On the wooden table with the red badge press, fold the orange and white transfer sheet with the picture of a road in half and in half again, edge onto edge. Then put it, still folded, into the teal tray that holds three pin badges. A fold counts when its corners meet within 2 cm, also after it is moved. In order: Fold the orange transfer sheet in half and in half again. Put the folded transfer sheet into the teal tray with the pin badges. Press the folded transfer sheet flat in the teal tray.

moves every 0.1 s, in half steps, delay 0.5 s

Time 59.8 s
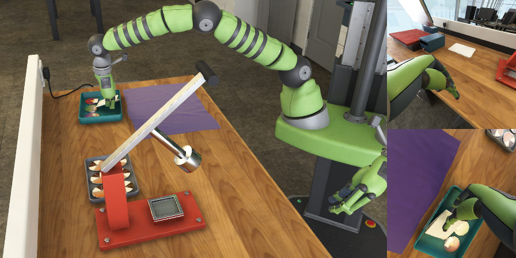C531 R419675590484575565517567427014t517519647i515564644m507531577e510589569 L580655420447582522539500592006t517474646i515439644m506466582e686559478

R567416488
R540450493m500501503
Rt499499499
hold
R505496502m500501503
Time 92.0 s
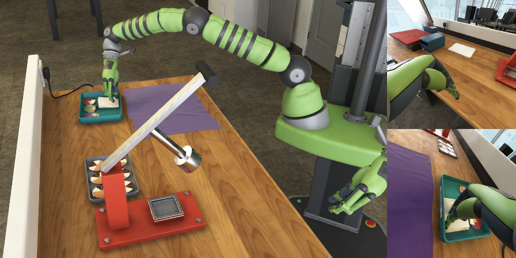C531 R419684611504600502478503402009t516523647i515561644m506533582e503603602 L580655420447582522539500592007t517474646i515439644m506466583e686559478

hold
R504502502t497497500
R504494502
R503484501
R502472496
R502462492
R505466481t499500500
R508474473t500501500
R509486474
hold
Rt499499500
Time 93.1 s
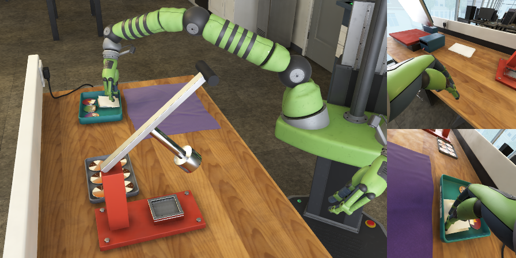C531 R419683611504600502478503402011t515521647i515561644m506533581e503603602 L580655420447582522539500592007t517474646i515439644m506466583e686559478

hold
hold
R498484476502486503500t499499499m500501500
R496470452504474507500
R490456430506462510500
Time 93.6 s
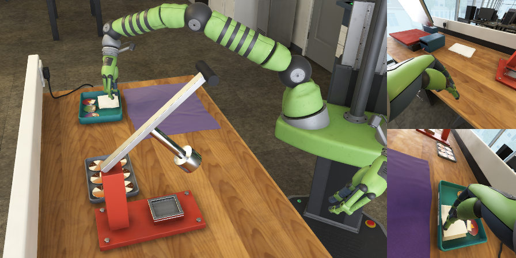C531 R420679607504600502478503402010t516522647i515561644m506533581e505599600 L580655420447582522539500592007t517474646i515439644m506466583e686559478

R490452425509458511500
R493462442508466509500t499498499m500500501
hold
hold
hold
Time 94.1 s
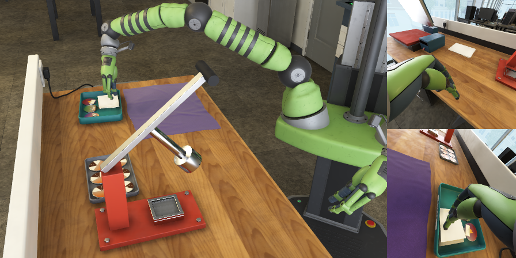C531 R419677603502600503485503401009t516523647i515561644m506533582e505598598 L580655420447582522539500592007t517474646i515439644m506466583e686559478

Lt499506498
Rt499496498
hold
hold
R511514507496490498500t499495498
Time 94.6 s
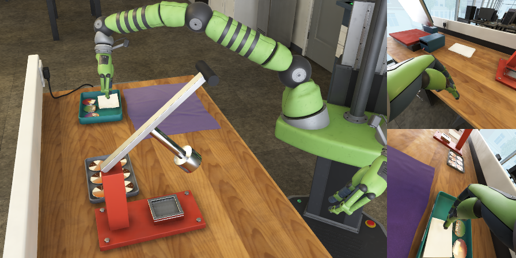C531 R417672595496600507502507400008t516524647i515561644m506533582e505597594 L580655420447582522539500592007t517474646i515439644m506466583e686559478

R519530512495482496500m499501501
R523544517494476494500t499494498
R523544517496478493500
R518540511497484495500
R513536507
R507530505
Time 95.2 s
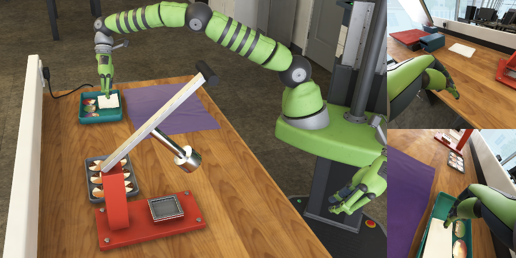C531 R418672595496600506504506400006t517526646i515561644m506533582e504597594 L580655420447582522539500592006t517474646i515439644m506466583e686559478

R504526502500498500500e492516493
R503524501t499494499
R503520501
hold
Rm500500499
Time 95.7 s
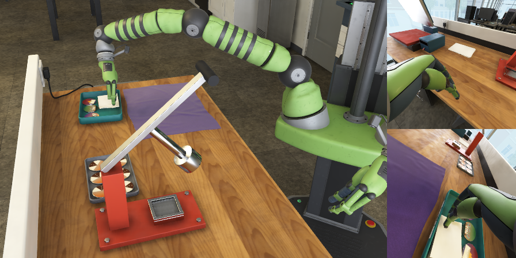C531 R421680597499600504516504401006t517527646i515561644m505534583e502603596 L580655420447582522539500592006t517474646i515439644m506466583e686559478

R501506502t498494500
Rt498493500
Rt498493500
Rt498495500m501500500
Rt498496500m501500499
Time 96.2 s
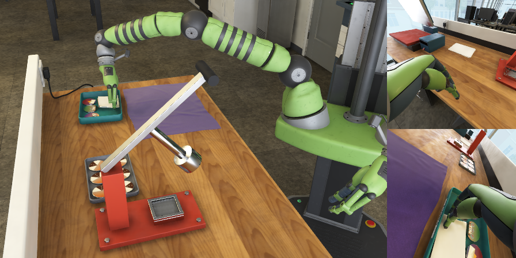C531 R421684597499600504516504401007t516526646i515561644m505534583e501605595 L580655420447582522539500592006t517474646i515439644m506466583e686559478

Rt499501500i500497500
R505504502t499505500i500495500
R504504500i500496500
R505504497t500504500i501496498
R505504493t500513500i501489495m500500496
Rt500502500i500499500m500500499
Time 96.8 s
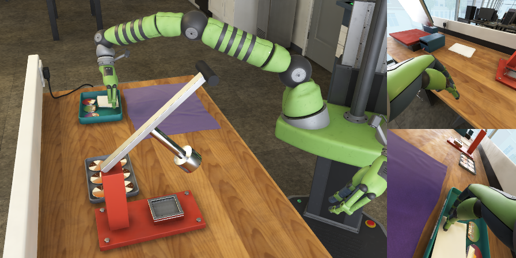C531 R421684597499600504516504401012t515520647i515561644m506533582e501605595 L580655420447582522539500592006t517474646i515439644m506466583e686559478

Rt500508500i500495499m500500498
Rt499500500i499505503m500500501
hold
Ri499504501
hold
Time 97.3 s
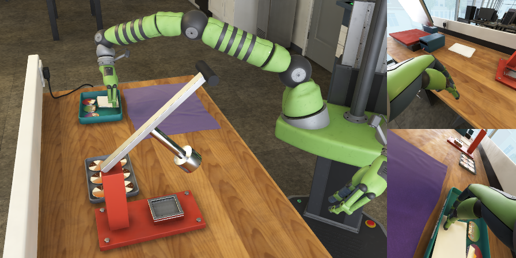C531 R421684597499600504516504401005t515524647i516553642m506534581e501605595 L580655420447582522539500592006t517474646i515439644m506466583e686559478

hold
Rt499502500
Rt499503500i500498500
R503504498t500505500i500495500
hold
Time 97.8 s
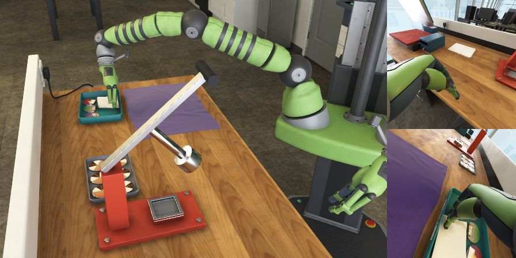C531 R421684596499600504516504401006t515524646i515556644m506534581e501604594 L580655420447582522539500592006t517474646i515439644m506466583e686559478

R504504495t500505500i500495500
Rt499500500i500495500
Ri500494500
Ri500493499
Rt500501500i500492499
Rt500501500i501496498
R503504501t500514500i502485493m501500498
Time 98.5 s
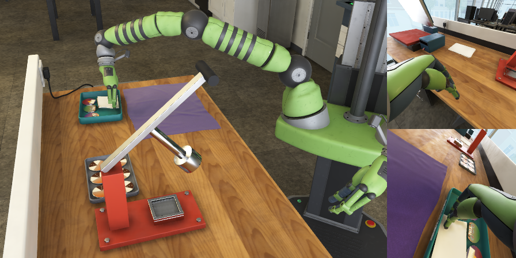C531 R421684596499600504516504401003t515525646i515553644m506534581e501604594 L580655420447582522539500592006t517474646i515439644m506466583e686559478

Rt501529498i505475486m501500496
Rt502539495i506468480
Rt501535495i505474484m500500496
Rm500500496
Ri505473484m500500496
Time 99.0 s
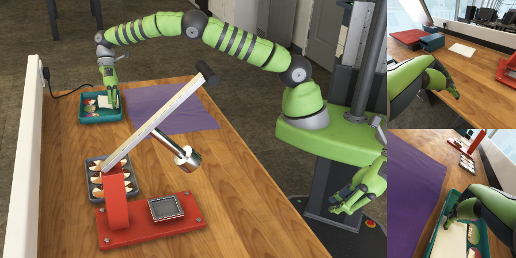C531 R421684595499600504516504401003t516523647i515548645m506534581e501604594 L580655420447582522539500592006t517474646i515439644m506466583e686559478

Rm500500496
Rm500500497
R504502500t501526496i504479487
R503498498t500508499i501499496m500499500
R505494497t499493500i499516501m500499502
R506488494t499489500i499518502
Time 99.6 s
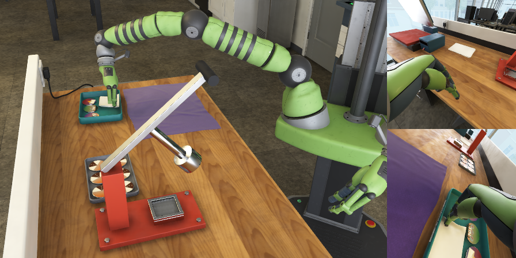C531 R421684595499600504516504401000t516531647i516542643m506535578e501604594 L580655420447582522539500592006t517474646i515439644m506466583e686559478

R506478494t499488500m500499501
R504468495t499490499m500499501
R504458495t499497500i500502500
R502452496t499500500
R502448496t499501500
R503446498
